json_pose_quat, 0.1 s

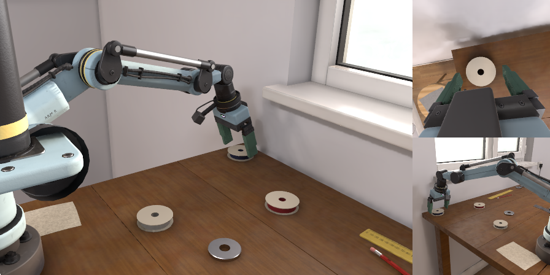R 627 132 35, 33 0 -95, 0 -100 0, 94. Camera -18 -634 462, 53 76 -38, 82 -57 1
{"arm": {"position": [0.627, 0.132, 0.035], "rotation": [0.000, 0.986, 0.001, 0.165], "gripper": 0.094}}

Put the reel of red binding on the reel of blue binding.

{"arm": {"position": [0.599, 0.113, 0.060]}}
